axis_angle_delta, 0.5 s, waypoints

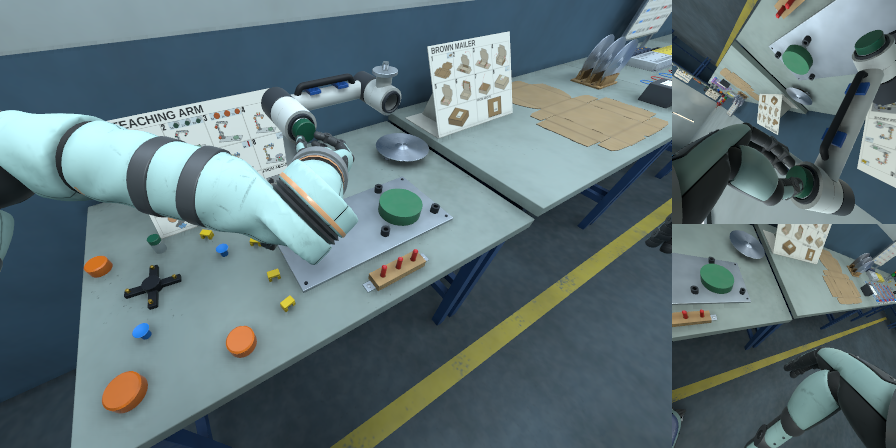R 340 -347 326, -28 19 -94, 77 -53 -34, 81, tips 13 -10 103, 18 89 104, 3 90 105. L 544 39 340, 87 50 0, -47 82 34, 14, tips 13 -26 104, 18 -52 105, 4 -53 105. Base. Head 0 36. Camera 175 0 552, 69 0 -72, 0 -100 0

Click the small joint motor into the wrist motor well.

right position: -0.4 -0.2 0.0; rotation: 0.89 -0.45 -0.08 0.3; thumb: 0.0 0.0 0.0; index: 0.0 0.0 0.0
left position: -2.0 4.0 -5.0; rotation: -0.67 0.60 0.44 13.4; gripper: 3.9; thumb: 0.0 1.3 0.0; index: 0.0 -1.3 0.0; middle: 0.0 -1.3 0.0
